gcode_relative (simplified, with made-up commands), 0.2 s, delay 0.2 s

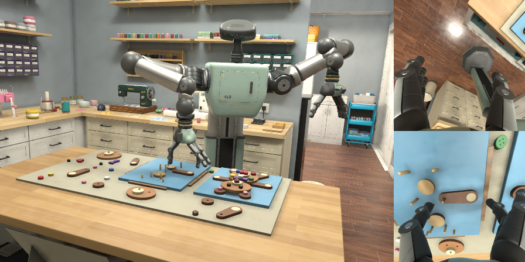R 434 -296 930, 1 0 -100, 50 87 1, 106, tips 0 -63 145, 23 101 130, 0 61 147, -23 101 130. L 372 350 1132, 0 0 -100, 0 -100 0, 126, tips 0 76 145, 23 -74 147, 0 -74 147, -23 -74 147. Base. Camera 1744 -443 1324, -97 14 -19, 14 99 4

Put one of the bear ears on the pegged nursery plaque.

T1 G91 G1 X3.4 Y-11.7 Z12.0 A0.0 B0.0 C-0.2 S92.2
T1 M100 (thumb) 0.0 6.3 0.0
T1 M100 (middle) 0.0 -6.9 0.0
